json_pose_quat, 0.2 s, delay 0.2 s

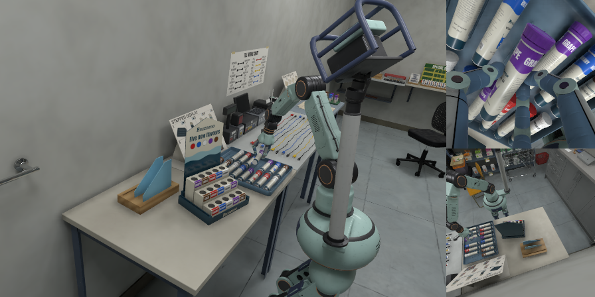R 408 -316 83, 10 2 -99, -99 -10 -11, 19, tips 0 -30 148, 8 8 147, -7 8 147. Base. Camera -112 1261 853, 40 -82 -41, -87 -48 11
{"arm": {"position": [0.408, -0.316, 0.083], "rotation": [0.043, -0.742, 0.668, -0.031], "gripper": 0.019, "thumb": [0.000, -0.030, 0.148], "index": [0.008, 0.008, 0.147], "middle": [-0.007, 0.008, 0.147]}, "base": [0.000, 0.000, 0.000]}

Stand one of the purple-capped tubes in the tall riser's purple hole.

{"arm": {"position": [0.406, -0.229, 0.125], "rotation": [0.182, -0.825, 0.526, -0.093], "gripper": 0.003, "thumb": [0.000, -0.003, 0.136], "index": [0.004, -0.010, 0.140], "middle": [-0.002, -0.010, 0.141]}}
